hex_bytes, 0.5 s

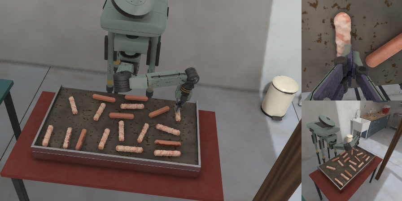R 259 1239 1293, -18 98 1, -98 -18 1, 0. Base. Camera 1284, 6 68 73, 100 -9 0

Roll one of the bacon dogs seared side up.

7FB6227C8800800800FFF800800800
